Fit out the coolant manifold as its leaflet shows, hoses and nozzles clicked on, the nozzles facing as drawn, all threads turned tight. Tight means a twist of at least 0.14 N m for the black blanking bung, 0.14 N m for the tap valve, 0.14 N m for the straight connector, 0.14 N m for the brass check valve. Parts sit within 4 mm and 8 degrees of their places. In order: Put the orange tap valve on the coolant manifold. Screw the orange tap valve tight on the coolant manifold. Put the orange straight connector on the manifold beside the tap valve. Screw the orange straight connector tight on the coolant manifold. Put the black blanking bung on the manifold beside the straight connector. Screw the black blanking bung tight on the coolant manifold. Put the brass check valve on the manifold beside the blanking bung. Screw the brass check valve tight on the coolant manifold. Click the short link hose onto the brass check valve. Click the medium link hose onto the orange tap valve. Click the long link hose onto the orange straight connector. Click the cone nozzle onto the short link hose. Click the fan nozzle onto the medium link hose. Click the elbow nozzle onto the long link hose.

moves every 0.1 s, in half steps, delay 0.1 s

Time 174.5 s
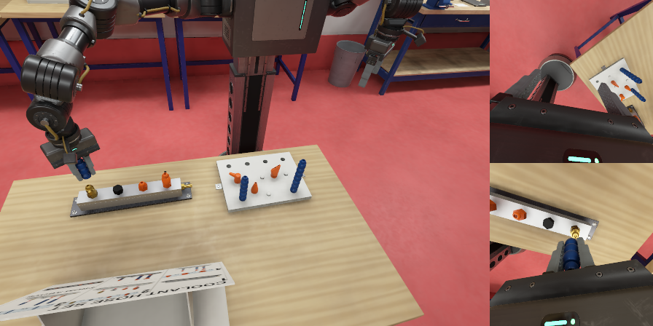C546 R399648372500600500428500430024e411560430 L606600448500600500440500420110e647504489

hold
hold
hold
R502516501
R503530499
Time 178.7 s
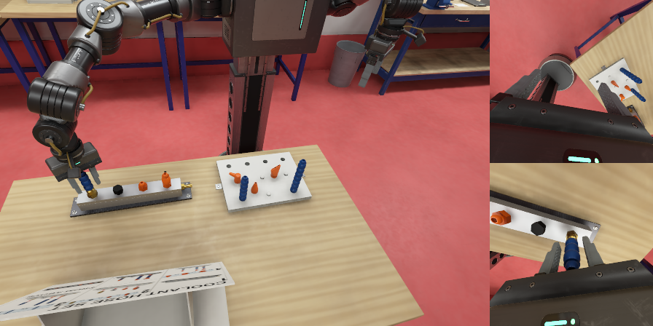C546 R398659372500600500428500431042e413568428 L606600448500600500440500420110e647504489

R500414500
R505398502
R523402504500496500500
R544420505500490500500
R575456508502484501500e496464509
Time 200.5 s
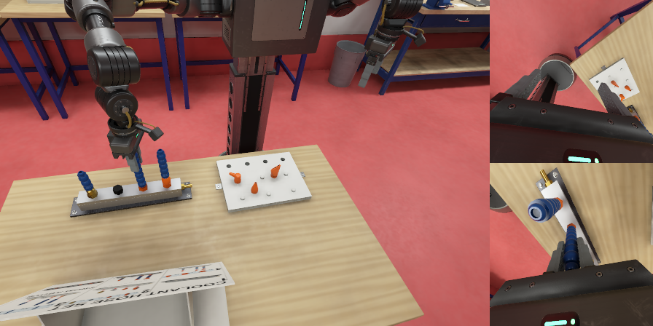C546 R433644380500600500499500400023e409553432 L606600448500600500440500420110e647504489

hold
R502494501500500500519
hold
hold
hold
hold
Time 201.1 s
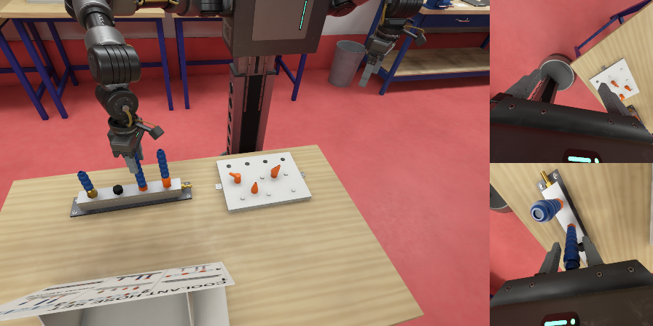C546 R433643381500600500499500400042e410552432 L606600448500600500440500420110e647504489

hold
hold
R500476500
R500448500
R502416501
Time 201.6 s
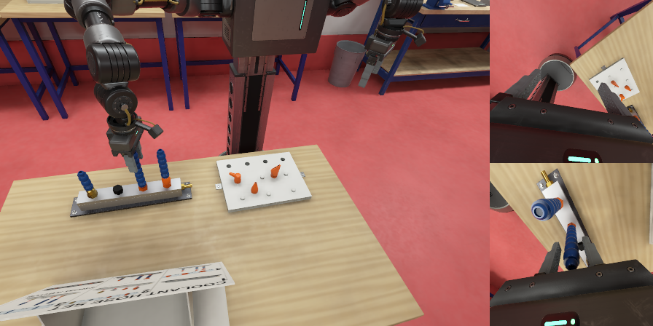C546 R433641380500600500499500400042e409552433 L606600448500600500440500420110e647504489

R503402503
R514408502e510448507
R531434503e520448500
R558474507e527466488
R580508508e532490477
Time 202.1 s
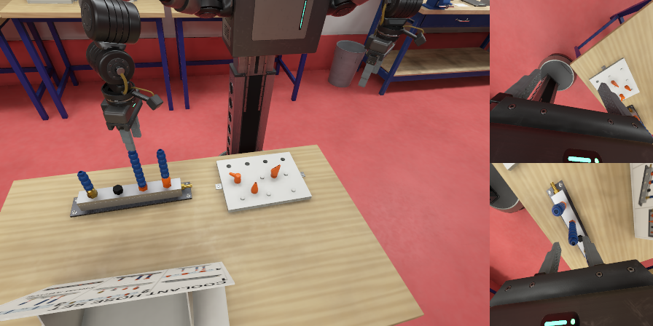C546 R439621381500600500498500400042e412540434 L606600448500600500440500420110e647504489

R597534509e539506467
R603546509e546512462
R607550511e551514460
R611550513e558514458
R611548513
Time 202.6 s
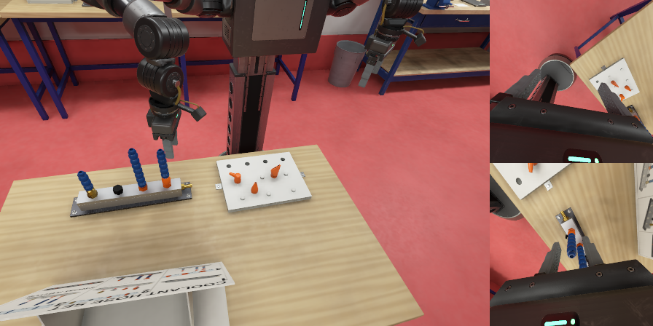C546 R464631383499600500498500400042e424542424 L606600448500600500440500420110e647504489

R609548512
R609548512
R607548511
R607548511
R607548511
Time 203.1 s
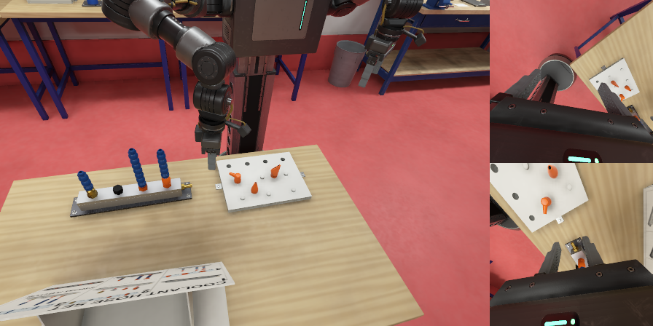C546 R492644386499600500498500400042e444549414 L606600448500600500440500420110e647504489

R607548511
R607550511
R602550511
R590550510
R558548507
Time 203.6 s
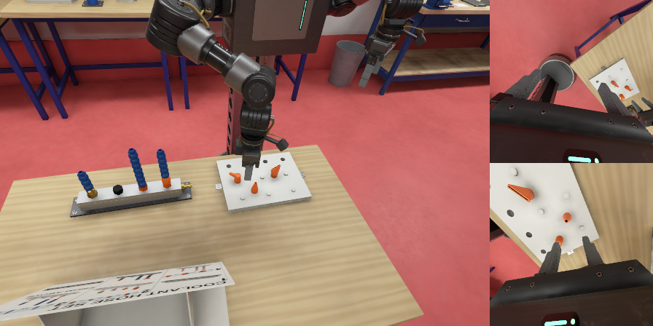C546 R517656388499600500498500400042e467559408 L606600448500600500440500420110e647504489

R529544504
R506526501
R500510500
hold
hold
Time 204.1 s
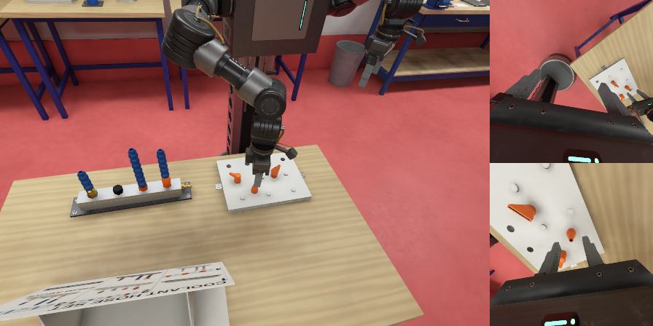C546 R521662389500600500498500400042e471564408 L606600448500600500440500420110e647504489

hold
R500520500
R499540502
R499558502e513534499
R500560500
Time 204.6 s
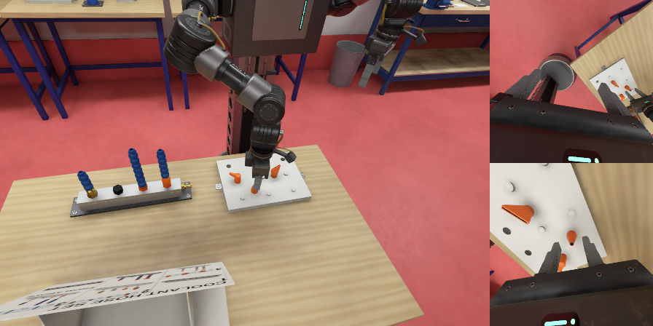C546 R521669389500600500499500400042e472568408 L606600448500600500440500420110e647504489

R500552500
R500534500
R500518500
hold
hold
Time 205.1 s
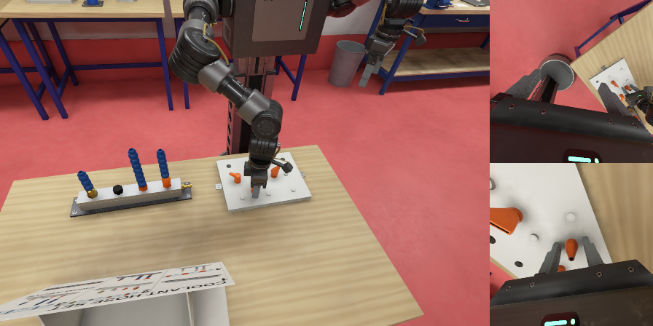C546 R521677389500600500499500400042e474573408 L606600448500600500440500420110e647504490

R499500502500500500460
R499500502500500500460
R500500500500500500460
hold
hold
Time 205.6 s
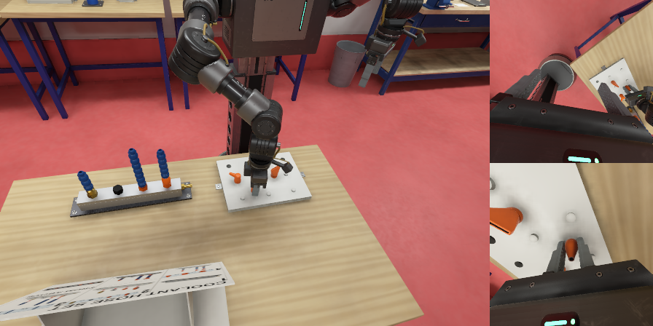C546 R521677389500600500499500400023e474573408 L606600448500600500440500420110e647505490

hold
R500476500
R500448500
R500416500
R499398502e480428500
R498386499e483418503
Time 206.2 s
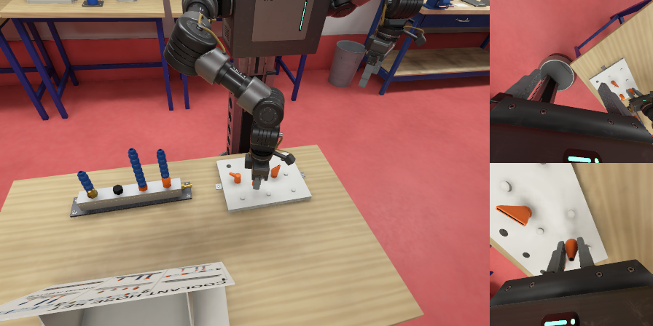C546 R521663389500600500499500400023e471564408 L606600448500600500440500420110e647504490

R496382500e481418507
R481388498e469426510
R465392495e454428514
R437408489e437436518
R415428488e428440522
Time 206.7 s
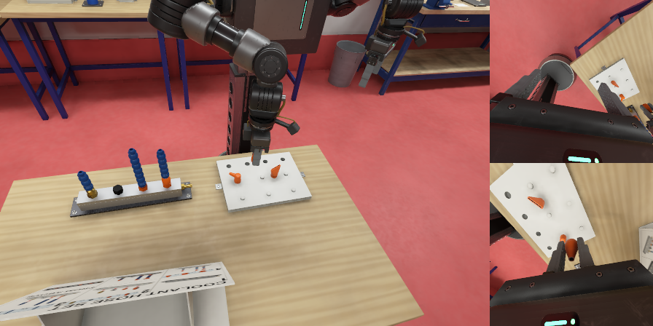C546 R514635388500600500499500400023e462545411 L606600448500600500440500420110e647504489

R397452486e418450526
R388470485e412466528
R385484483e411486528
R385488483e415498527
R383490482e418498531
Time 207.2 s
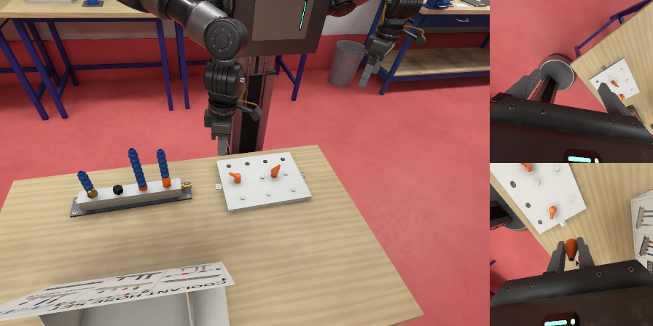C546 R490628385500600500499500400023e444538417 L606600448500600500440500420110e647504489

R385490483e423500533
R385490483e430500534
R385490483e434502534
R385490483e441504533
R383490482e445504534
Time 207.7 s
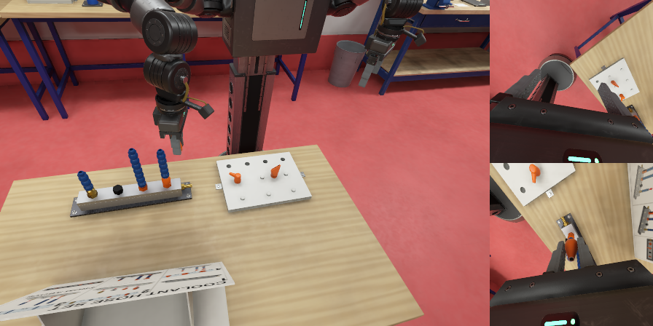C546 R458625380500600500499500400023e422538427 L606600448500600500440500420110e647504489

R385492483e453504531
R383490482e458504529
R385490483e466510522
R385490483
R385490483
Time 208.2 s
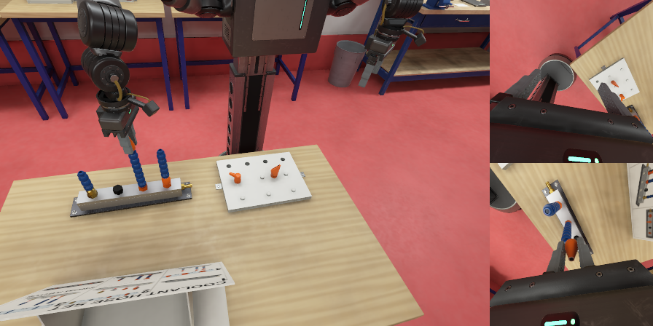C546 R429623376500600500499500400023e412540433 L606600448500600500440500420110e647504489

R385492483
R387502482
R394516483
R414542485
R441564489
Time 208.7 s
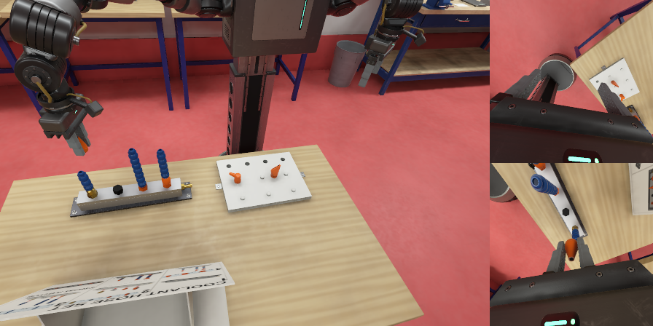C546 R402625373500600500499500400023e412545432 L606600448500600500440500420110e647504489

R469568495
R488554497
R498528499e497526497
R502508501
hold
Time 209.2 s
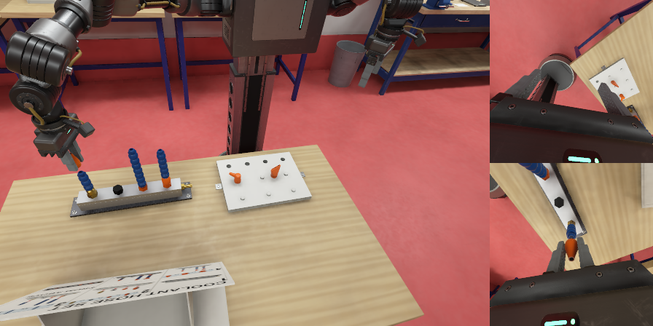C546 R398637372500600500499500400023e412553430 L606600448500600500440500420110e647504489

hold
hold
R501514498
R501526498
R501532498
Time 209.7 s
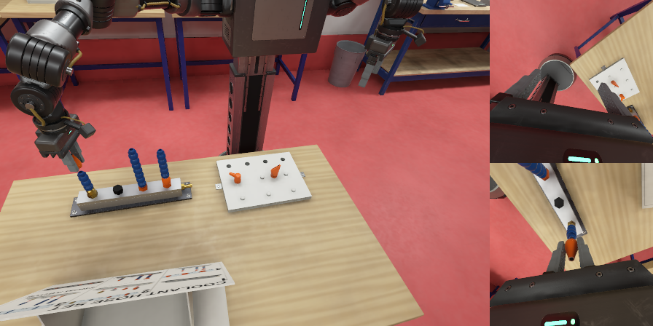C546 R398639372500600500499500400023e412554430 L606600448500600500440500420110e647504489

R500526500
R500522500
R502516501
R502508501
hold
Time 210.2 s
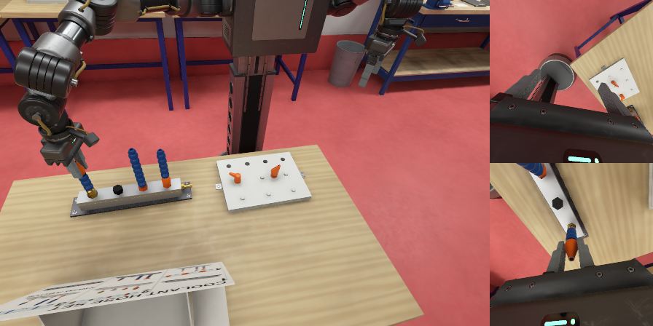C546 R398644372500600500498500400023e412557430 L606600448500600500440500420110e647504489

hold
R500510500
R500516500
R500522500
R500526500
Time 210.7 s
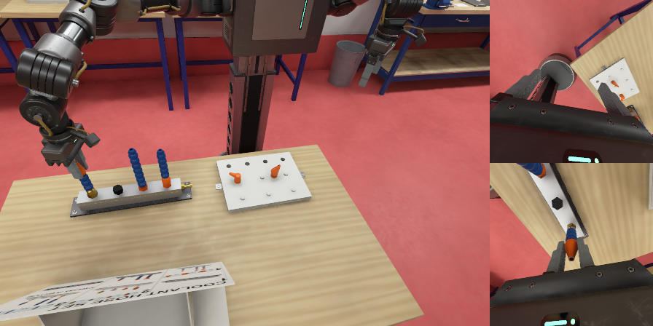C546 R398645372499600499498499400023e412558430 L606600449500600500440499420110e647504489

hold
hold
R500508500
R500498500
R500496500
hold
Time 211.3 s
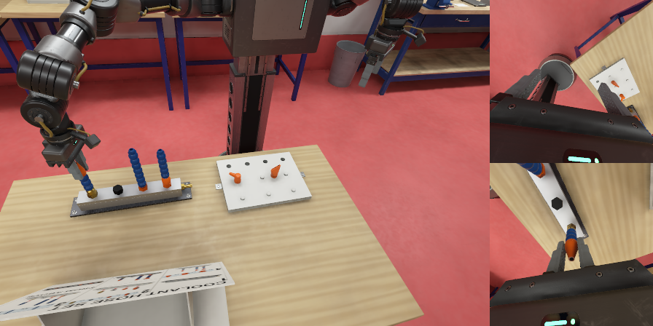C546 R398645372500600500498500400023e412558430 L606600448500600500440500420110e647504489

R502496501
hold
hold
R502496501500500500519
hold
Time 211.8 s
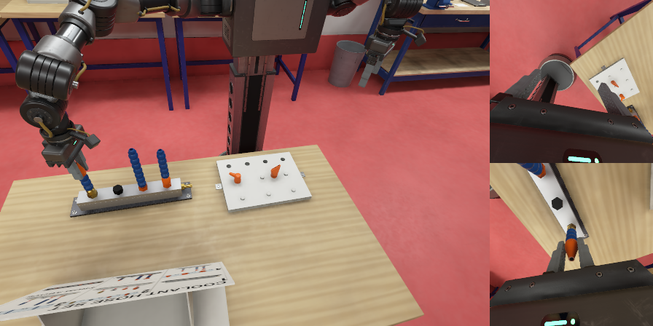C546 R398645372500600500499500400023e412558430 L606600448500600500440500420110e647504489

hold
hold
hold
hold
hold
